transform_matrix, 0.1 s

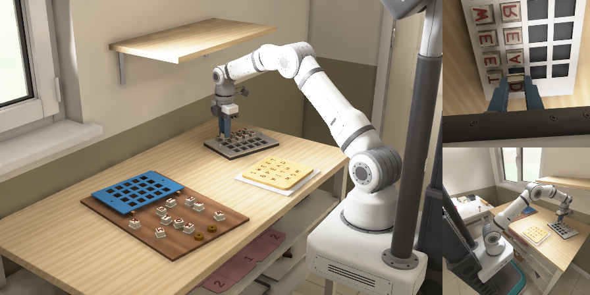R 703 -212 59, 0 0 -100, -94 35 0, 22. Base. Camera -370 1370 834, 52 -76 -40, -82 -57 0
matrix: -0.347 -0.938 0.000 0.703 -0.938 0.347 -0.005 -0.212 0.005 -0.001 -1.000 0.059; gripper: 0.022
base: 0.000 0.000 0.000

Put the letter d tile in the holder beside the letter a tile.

matrix: -0.346 -0.938 -0.001 0.703 -0.938 0.346 -0.005 -0.212 0.004 -0.001 -1.000 0.053; gripper: 0.000
